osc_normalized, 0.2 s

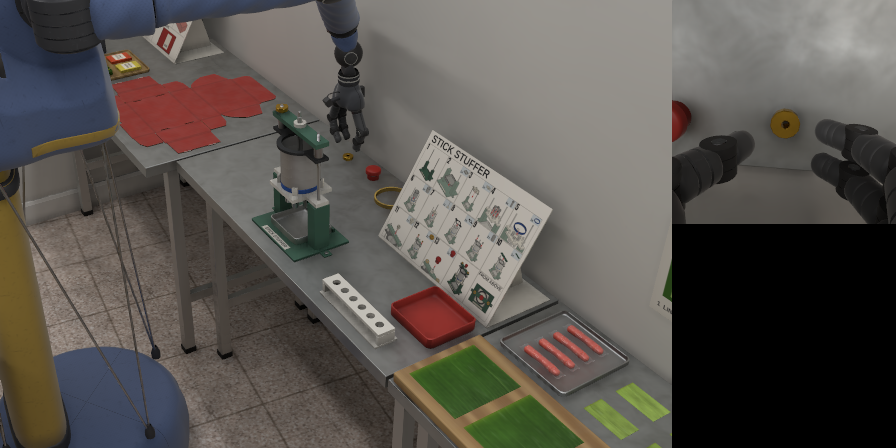R 850 65 68, 3 0 -100, -14 99 0, 48, tips 0 -36 176, 15 35 178, -15 34 178. Base. Camera -201 -2009 1330, 36 75 -56, 90 -43 1

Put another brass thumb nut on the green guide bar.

[-0.009, 0.000, -0.071, -0.003, 0.010, 0.001, 0.37, 0.000, 0.000, 0.000, 0.000, 0.000, 0.000, 0.000, 0.000, 0.000, 0.000, 0.000, 0.000]
